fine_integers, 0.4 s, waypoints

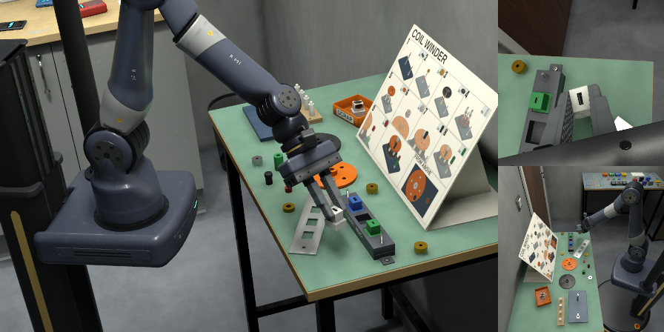R 515 -104 102, 48 -43 -77, -67 -74 -1, 19. Base. Camera 694 -1389 968, -22 84 -50, 98 19 -10
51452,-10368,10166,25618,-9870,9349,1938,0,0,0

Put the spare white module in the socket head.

54820,-4891,11401,23616,-12752,8614,39,-15,-9,-1
